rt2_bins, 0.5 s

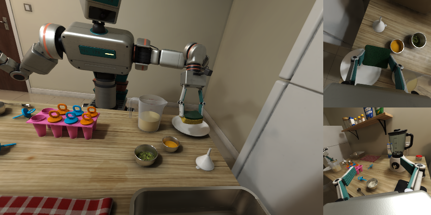R 488 -494 288, 84 54 -7, 54 -84 3, 144. L 642 508 124, 41 5 -91, 15 -99 1, 79. Camera 1195 282 404, -89 15 -43, 9 98 15

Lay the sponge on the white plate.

0 128 128 128 128 128 128 0 82 152 91 127 128 147 119
